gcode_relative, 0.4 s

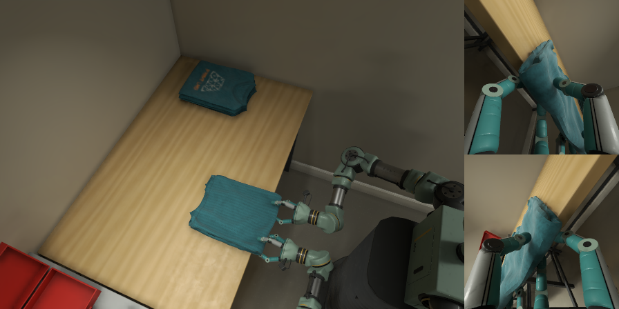R 601 -89 4, 98 0 -18, -18 0 -98, 43, tips 0 -28 147, 25 14 147, -27 15 147. L 601 80 7, 99 0 -17, 17 0 99, 47, tips 0 30 146, 28 -16 147, -29 -17 146. Base. Camera 520 492 1297, 23 -49 -84, -92 -39 -3

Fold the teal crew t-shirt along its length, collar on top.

T1 G91 G1 X0.0 Y0.0 Z0.0 A0.0 B0.0 C0.0 S24.3
T1 M100 (thumb) 0.0 7.5 0.0
T1 M100 (index) -6.6 -3.4 0.1
T1 M100 (middle) 5.7 -3.3 0.1
T2 G91 G1 X0.0 Y0.0 Z0.0 A0.0 B0.0 C0.0 S33.6
T2 M100 (thumb) 0.0 -5.1 0.0
T2 M100 (index) -4.6 3.4 0.0
T2 M100 (middle) 4.5 3.4 0.0
